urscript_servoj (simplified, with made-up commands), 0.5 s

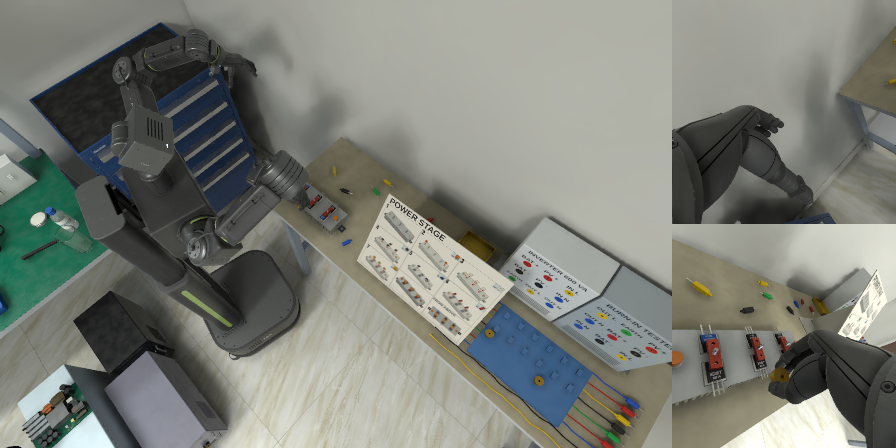R joints 128 11 -132 135 78 -74 154, 387 -98 100, 0 0 -100, 78 -62 0, 17, tips 13 23 104, 18 52 105, 3 53 105, -10 47 102, -23 49 92. L joints 147 78 -117 119 90 -81 40, 448 331 312, 0 0 -100, -100 0 0, 81, tips 13 10 103, 18 -89 104, 3 -90 105, -11 -90 102, -24 -88 86. Torso joints 674. Base. Camera 174 -779 1211, 21 42 -88, 83 -56 -7
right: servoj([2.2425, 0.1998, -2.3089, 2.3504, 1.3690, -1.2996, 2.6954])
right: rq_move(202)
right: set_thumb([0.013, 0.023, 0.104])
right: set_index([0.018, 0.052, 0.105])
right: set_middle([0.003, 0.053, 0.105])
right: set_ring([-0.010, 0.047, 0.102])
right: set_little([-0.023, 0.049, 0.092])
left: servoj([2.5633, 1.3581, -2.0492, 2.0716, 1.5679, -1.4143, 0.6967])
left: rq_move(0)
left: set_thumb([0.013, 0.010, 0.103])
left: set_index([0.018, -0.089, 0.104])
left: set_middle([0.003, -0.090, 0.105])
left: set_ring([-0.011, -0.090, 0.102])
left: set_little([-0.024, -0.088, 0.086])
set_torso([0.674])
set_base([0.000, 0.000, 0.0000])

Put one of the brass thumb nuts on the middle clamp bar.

right: servoj([2.2552, 0.4322, -2.4154, 2.4528, 0.9022, -1.0637, 2.2072])
right: rq_move(249)
right: set_thumb([0.014, 0.042, 0.098])
right: set_index([0.017, 0.042, 0.102])
right: set_middle([0.004, 0.045, 0.102])
left: servoj([2.5624, 1.3570, -2.0498, 2.0717, 1.5674, -1.4133, 0.6976])
set_base([0.000, 0.000, -0.0001])
